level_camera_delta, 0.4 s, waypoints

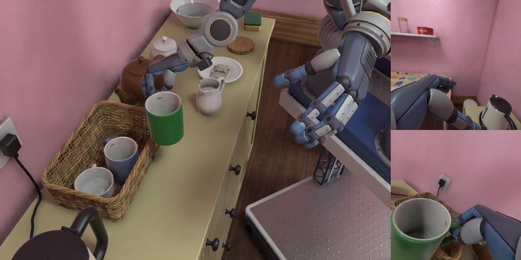R -91 560 668, -21 91 -35, -97 -15 20, 0, tips 10 41 100, 18 39 104, 4 50 103, -11 42 101. L 118 311 363, -80 59 -7, -6 5 100, 81, tips 13 10 103, 18 -89 104, 3 -89 105, -11 -90 102. Camera 762, 0 70 71, 100 0 0

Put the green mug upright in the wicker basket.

R460497508498459501500t512524485i497479486m500494497r501496498 L500500500500500500500
